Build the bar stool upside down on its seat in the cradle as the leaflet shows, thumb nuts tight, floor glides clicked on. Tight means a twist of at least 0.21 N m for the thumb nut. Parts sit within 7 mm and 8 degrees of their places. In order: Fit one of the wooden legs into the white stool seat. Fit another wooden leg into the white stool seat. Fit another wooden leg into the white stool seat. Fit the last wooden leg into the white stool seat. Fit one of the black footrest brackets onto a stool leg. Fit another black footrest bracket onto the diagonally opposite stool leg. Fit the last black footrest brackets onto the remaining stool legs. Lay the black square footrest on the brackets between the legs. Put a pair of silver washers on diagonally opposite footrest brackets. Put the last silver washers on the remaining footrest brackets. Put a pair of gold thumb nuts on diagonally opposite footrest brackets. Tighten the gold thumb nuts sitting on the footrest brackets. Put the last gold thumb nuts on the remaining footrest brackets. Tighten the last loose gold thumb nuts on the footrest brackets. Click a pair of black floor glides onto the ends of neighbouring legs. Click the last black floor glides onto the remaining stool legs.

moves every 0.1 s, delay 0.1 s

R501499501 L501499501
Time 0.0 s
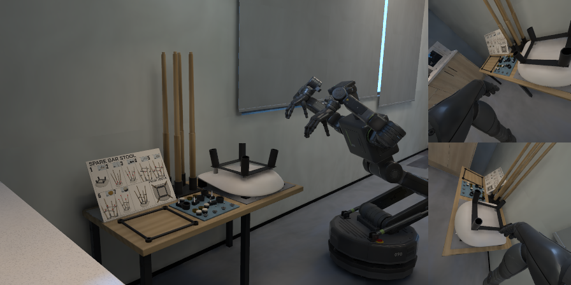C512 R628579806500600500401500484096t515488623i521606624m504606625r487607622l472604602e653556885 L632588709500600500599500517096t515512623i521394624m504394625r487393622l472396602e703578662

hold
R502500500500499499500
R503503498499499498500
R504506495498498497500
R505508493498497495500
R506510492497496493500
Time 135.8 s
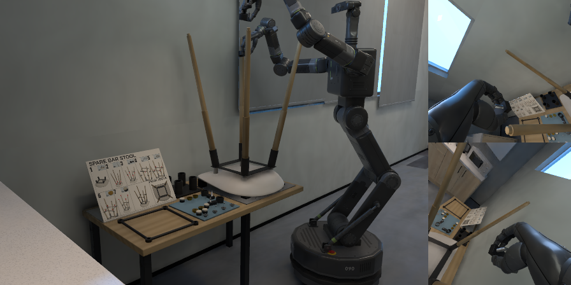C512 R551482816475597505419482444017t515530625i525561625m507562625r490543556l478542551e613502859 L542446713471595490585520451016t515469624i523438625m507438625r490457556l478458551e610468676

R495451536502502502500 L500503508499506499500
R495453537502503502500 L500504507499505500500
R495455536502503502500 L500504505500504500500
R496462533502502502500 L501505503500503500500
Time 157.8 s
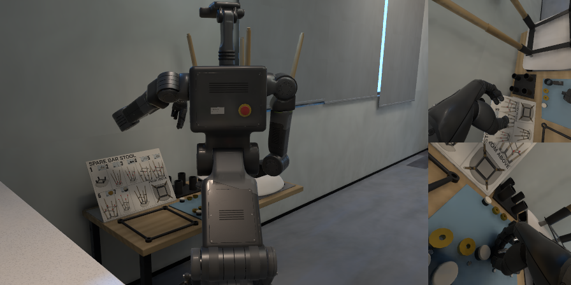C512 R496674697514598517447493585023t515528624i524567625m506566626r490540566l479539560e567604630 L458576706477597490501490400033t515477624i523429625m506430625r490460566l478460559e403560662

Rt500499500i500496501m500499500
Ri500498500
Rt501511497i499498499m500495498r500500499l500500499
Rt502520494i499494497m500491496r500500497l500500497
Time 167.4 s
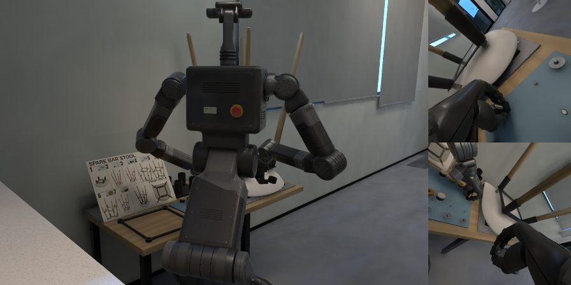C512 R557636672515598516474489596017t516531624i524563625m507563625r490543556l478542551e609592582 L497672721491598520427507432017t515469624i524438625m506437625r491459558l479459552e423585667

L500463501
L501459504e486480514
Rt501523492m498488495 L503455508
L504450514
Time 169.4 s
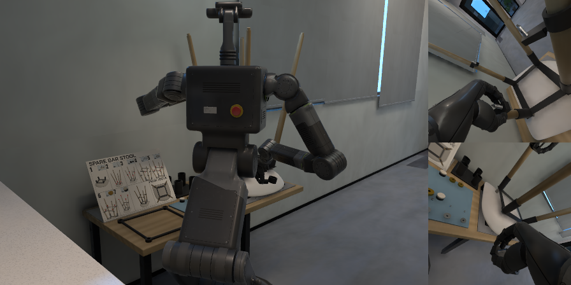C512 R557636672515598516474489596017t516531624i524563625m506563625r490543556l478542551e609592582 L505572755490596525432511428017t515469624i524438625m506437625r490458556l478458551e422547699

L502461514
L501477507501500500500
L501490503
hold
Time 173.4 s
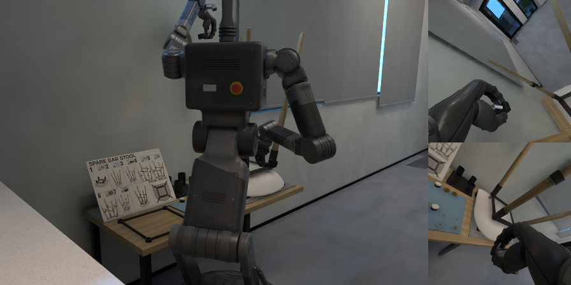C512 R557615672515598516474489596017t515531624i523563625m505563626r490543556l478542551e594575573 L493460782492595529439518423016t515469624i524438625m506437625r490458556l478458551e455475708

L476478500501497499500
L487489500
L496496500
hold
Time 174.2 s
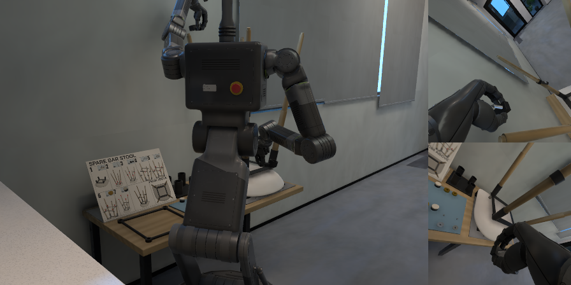C512 R557615672515598516474489596017t515531624i523563625m505563626r490543556l478542551e594575573 L483450783492595529442519421016t515469624i524438625m506437625r490458556l478458551e454466704

L500498497
hold
hold
L501499499
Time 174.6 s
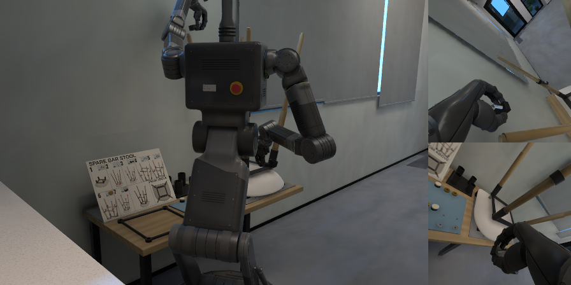C512 R557615672515598516474489596017t515531624i523563625m505563626r490543556l478542551e594575573 L483450783492595529442519421016t515469624i524438625m506437625r490458556l478458551e454467704

hold
hold
L496500493500499501500
L489503485
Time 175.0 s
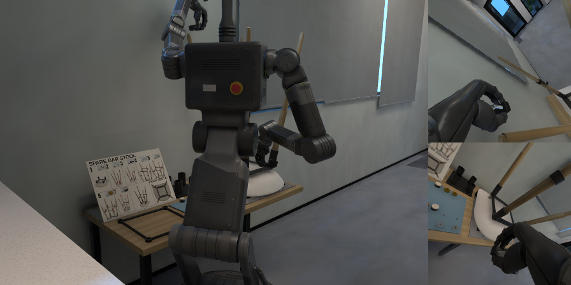C512 R557615672515598516474489596017t515531624i523563625m505563626r490543556l478542551e594575573 L483450783492595529442519421016t515469624i524438625m506437625r490458556l478458551e454467704

L484505480500499502500
L483506480501499502500e474517502
L489503485
L496501493
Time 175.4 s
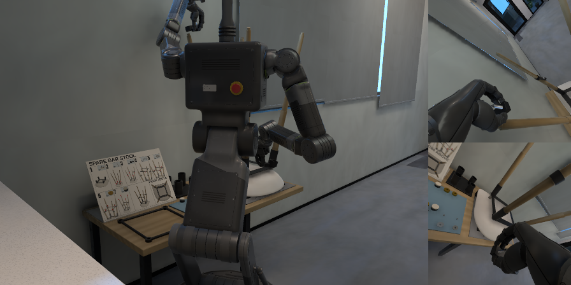C512 R557615672515598516474489596017t515531624i523563625m505563626r490543556l478542551e594575573 L477453776489595530443518420016t515469624i524438625m506437625r490458556l478458551e446473706

L503505498499500500500
Rt501523492 L505511499
L505516499
L503516499
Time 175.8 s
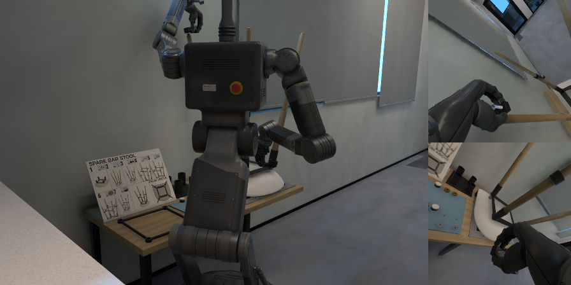C512 R557615672515598516474489596017t515531624i523563625m505563626r490543556l478542551e594575573 L477455775489595529443518420016t515469624i524438625m506437625r490458556l478458551e443476706

L502511499
L501504499
hold
hold
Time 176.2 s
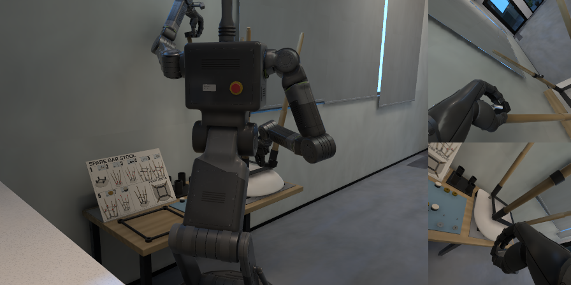C512 R557615672515598516474489596017t514531624i523563625m505563626r490543556l478542551e594575573 L477460775489595529443518420016t515469624i524438625m506437625r490458556l478458551e441481707

L505513500500498500500
L508528501499496500500
L510541502499494500500
L511545503498493500500
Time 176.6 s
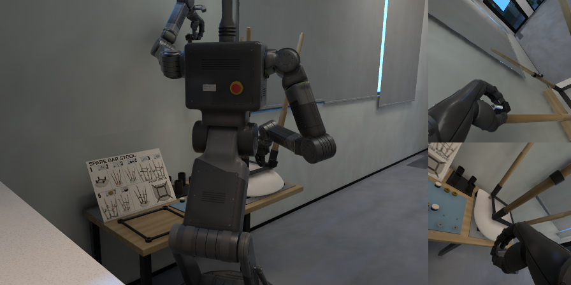C512 R557615672515598516474489596017t514531624i523563625m505563626r490543556l478542551e594575573 L479466775488595528445518418016t515469624i524438625m506437625r490457556l478458551e440485708

L512548504498491500500
L513548504498490500500
L513547503498490501500
L513547503498490501500
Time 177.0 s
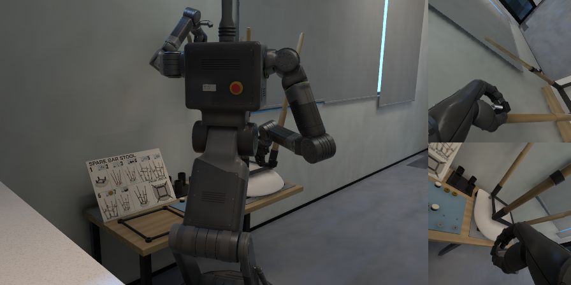C512 R557615672515598516474489596017t514531624i523563625m505563626r490543556l478542551e594575573 L483485776486596525455516412016t515469624i524438625m506437625r490457556l478458551e438498709

L512548504498490500500e500524499
L512548504498490500500
L512548504498489500500
L513548504498490500500
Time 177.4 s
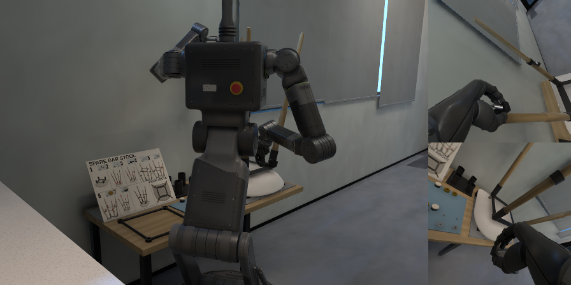C512 R557615672515598516474489596017t514531624i523563625m505563626r490543556l478542551e594575573 L487506778482596519468513406016t515469624i524438625m506437625r490457556l478458551e439509708

L512548504498490501500
L511547504498490501500
L512547504498489500500
Rm500488494 L511548504498490500500
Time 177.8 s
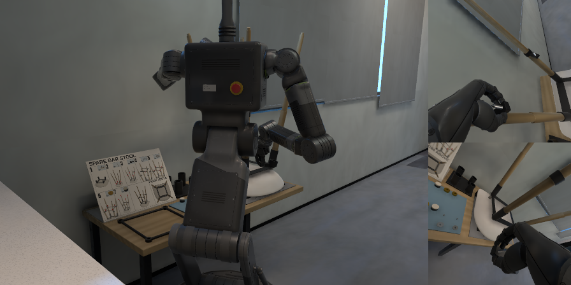C512 R557615672515598516474489596017t514531624i523563625m505563626r490543556l478542551e594575573 L492526780479597514482510402016t515469624i524438625m506437625r490457556l478458551e443518708

L512548503499490500500
L511546503499491500500e511517497
L510541501499494500500
L507535500
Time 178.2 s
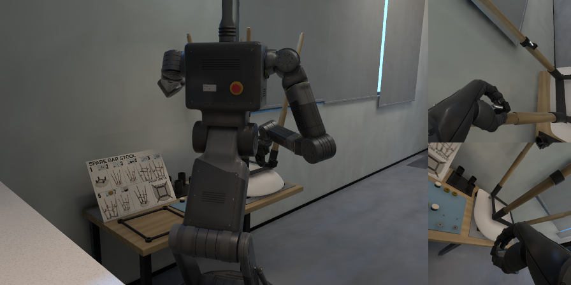C512 R557615672515598516474489596017t514531624i523562625m506563625r490543556l478542551e594575573 L497546781478597508496507400016t515469624i524438625m506437625r490457556l478458551e448526707

L506530499
L505526499
L504519499
L503514499
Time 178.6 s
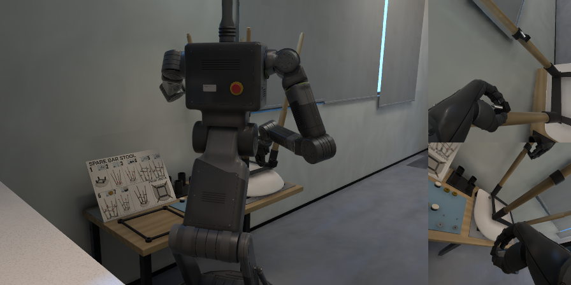C512 R557615672515598516474489596017t514531624i523562625m506563625r490543556l478542551e594575573 L499559782478597507498507400016t515469624i524438625m506437625r490457556l478458551e450532705

L502507499
hold
hold
hold
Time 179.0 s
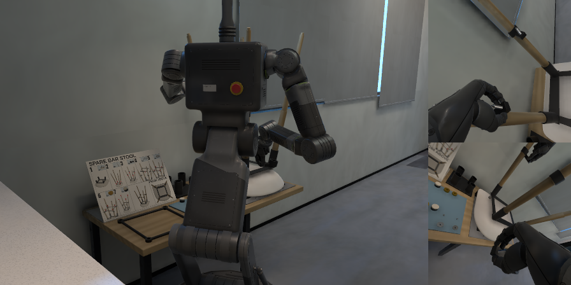C512 R557615672515598516474489596017t514531624i523562625m506563625r490543556l478542551e594575573 L500563782478597507498507400016t515469624i524438625m506437625r490457556l478458551e451534704

Lt501489497i499506498m500505498
Lt501500500i500501500m500501500
Lt500501500i500499500m500499500
Lt500501500i500498500m500498500
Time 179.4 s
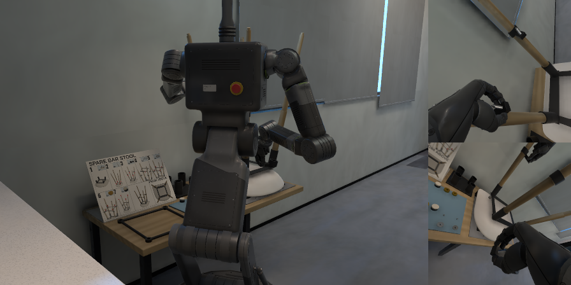C512 R557615672515598516474489596017t514531624i523562625m506563625r490543556l478542551e594575573 L500563782478597507498507400018t515470624i524438625m506437625r490457556l478458551e451534704

Lt500501500i500498500m500498500
Lt500502500i500497500m500498500
Lt500505500i500495500m500495500r500500503l500501503
Li500495500r500501504
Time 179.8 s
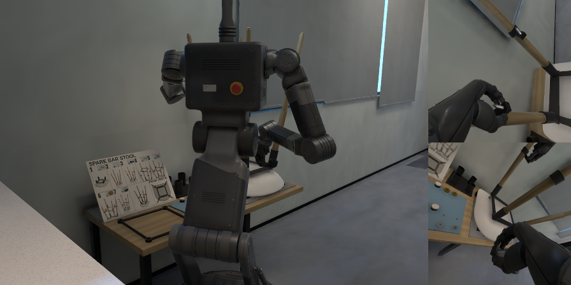C512 R557615672515598516474489596017t514531624i523562625m506563625r490543556l478542551e594575573 L500563782478597507498507400023t515472624i524435625m506434625r490457556l478458551e451534704

Lr500503504l501502506
Lr500501505
R504493503 L500497499r500501505l500500503
R510482509501499501500 L500493499r500500504l500500502
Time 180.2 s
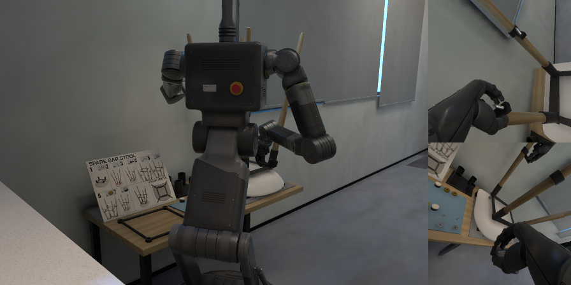C512 R557615672515598516474489596017t514531624i523562625m506563625r490543556l478542551e594575573 L500563782478597507498507400032t515476624i524430625m506430625r490460561l479461557e451534705

R517469517 L501489500l500500502
R523461521501499501500 L501486500
R524456524502498501500 L502484500r500500501
R524454524502498501500 L501484499
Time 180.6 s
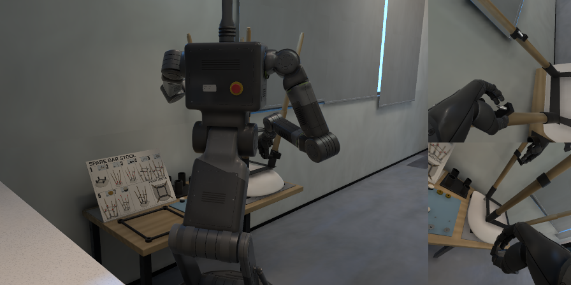C512 R563605678514598517473487595017t514531624i523562625m506563625r490543556l478542551e601574579 L500560782478597507498507400032t515477624i524430625m506430625r490460565l478461559e451532705

R523452523502499501500 L501484499
R522452522 L500483499500499500500
R521451521501500501500 L501482499
R520451520 L501482498
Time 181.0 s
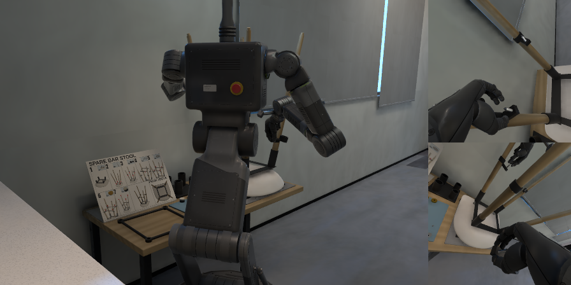C512 R573586688512597520471484595017t514531624i523562625m506563625r490543556l478542551e610572592 L501553782478597507499507400032t515477624i524430625m506430625r490460566l478461559e452530706

R520450520501500500500t503523492m500488495 L501482496
R518449520 L501482492500500501500
R518450519501501499500 L500488487e496494501
R517449519 L500494482499501501500
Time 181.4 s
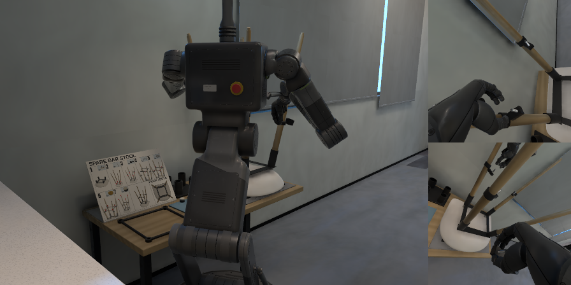C512 R581566696512597521471483594017t515531624i523562625m506563625r490543556l478542551e617566609 L502547780477597507499507400032t515477624i524430625m506430625r490460566l478461559e452527707

R516449519501501500500 L499498479499501501500
R516448519501501500500 L499499478499500501500
R516448518501501499500 L499498479499500501500
R516448518501502499500 L499497481499500501500
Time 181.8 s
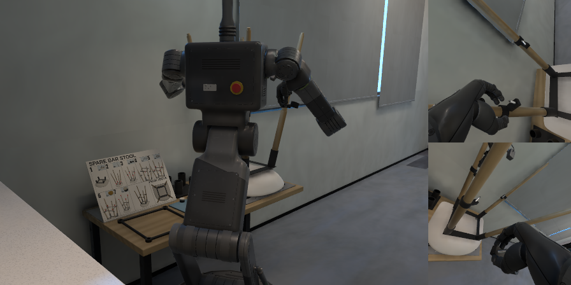C512 R588546704512597521473483595017t515531624i523562625m506562625r490543556l478542551e621557626 L502545773476597506498506400032t515477624i524430625m506430625r490460566l478461559e449527707

R514451517500502499500 L499497484
R511458514 L500497487
R507469510500501499500e506475519 L501498490
R503485504e507486506
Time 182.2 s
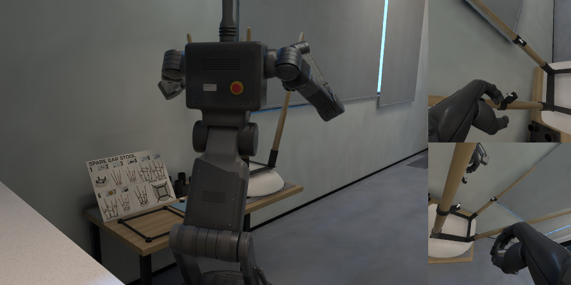C512 R594527712513597521474483595017t515531624i523562625m506562625r490543556l478542551e623544640 L501545766475597506498506400032t515477624i524430625m506430625r490460566l478461559e447529706

Re503496500
R500499498501500500500
hold
hold
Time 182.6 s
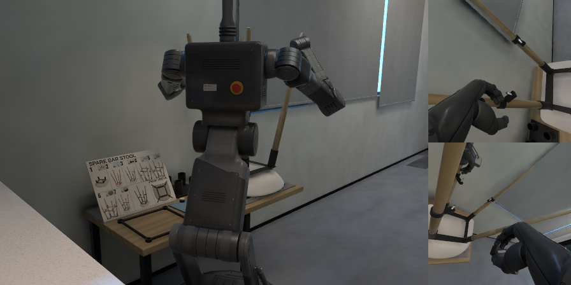C512 R595523713514597521475483595017t515531624i523562625m506562625r490543556l478542551e625541642 L502544765475597506498505400032t515477624i524430625m506430625r490460566l478461559e448529706

hold
R499498499 L499499499
R499498498
Rt501523491i499490497
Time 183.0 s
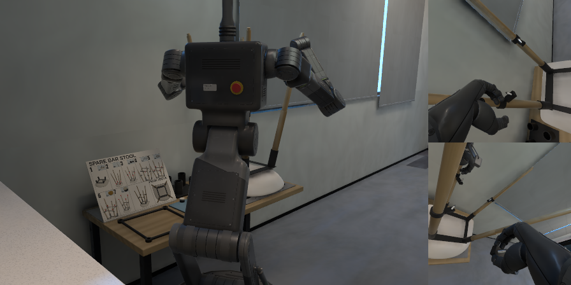C512 R595523713514597522475482595017t515531624i523562625m506562625r490543556l478542551e625541641 L502545765475597506498505400032t515477624i524430625m506430625r490460566l478461559e448529706

R499498498
hold
hold
B500498503
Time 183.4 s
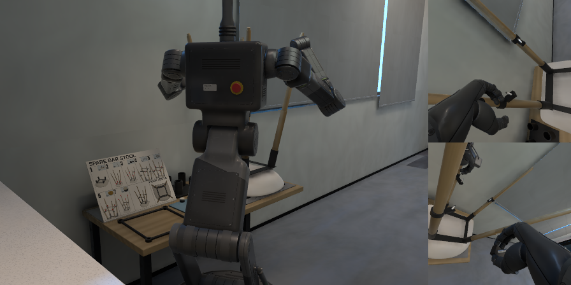C512 R595523713514597522475482595017t515531624i524563625m506563626r490543556l478542551e625541642 L502545765475597506498505400032t515477624i524430625m506430625r490460566l478461559e447529706

B501492513
B503483528
B505474542
L504498499 B506466554
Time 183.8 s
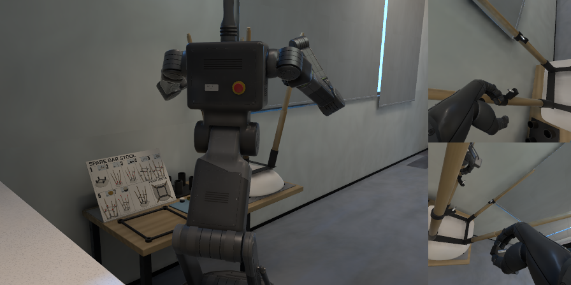C512 R593523715514597522471482594017t515531624i524563625m506563626r490543556l478542551e627541645 L498545764475597504502505400032t515477624i524430625m506430625r490460566l478461559e447529702

B508460564
B509456570
B509454573
B509454574
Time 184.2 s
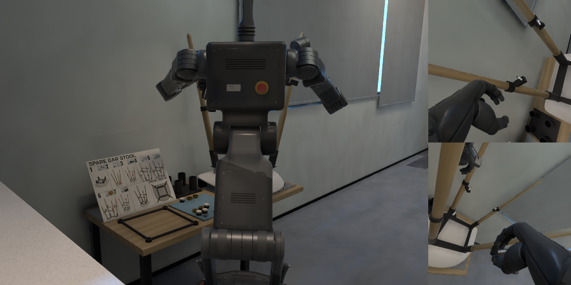C512 R591523726509597524455482587017t515531624i524563625m506563626r490543556l478542551e636541664 L488544758474597500520505402032t515477624i524430625m506430625r490460566l478461559e449529688

B509456572
B508460566
B507465557
B505472545
